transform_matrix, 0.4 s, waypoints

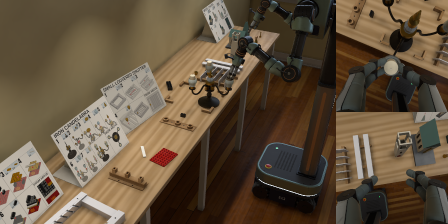R 508 -348 277, 36 -9 -93, -11 -99 6, 62, tips 0 -40 146, 12 39 147, -12 39 147. L 422 337 230, 29 11 -95, 34 -94 -1, 23, tips 0 20 145, 12 -19 146, -12 -20 146. Base. Camera -274 2528 1424, 38 -75 -54, -89 -45 0
right matrix: 0.926 -0.111 0.360 0.508 -0.083 -0.992 -0.092 -0.348 0.367 0.056 -0.928 0.277; gripper: 0.062; thumb: 0.000 -0.040 0.146; index: 0.012 0.039 0.147; middle: -0.012 0.039 0.147
left matrix: 0.897 0.335 0.286 0.422 0.317 -0.942 0.109 0.337 0.306 -0.007 -0.952 0.230; gripper: 0.023; thumb: 0.000 0.020 0.145; index: 0.012 -0.019 0.146; middle: -0.012 -0.020 0.146
base: 0.000 0.000 0.000

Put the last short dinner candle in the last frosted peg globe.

right matrix: 0.926 -0.122 0.358 0.508 -0.094 -0.991 -0.094 -0.348 0.366 0.053 -0.929 0.277; gripper: 0.063
left matrix: 0.901 0.330 0.282 0.422 0.309 -0.944 0.119 0.337 0.305 -0.020 -0.952 0.230; gripper: 0.031; thumb: 0.000 0.025 0.146; index: 0.012 -0.025 0.147; middle: -0.012 -0.026 0.146
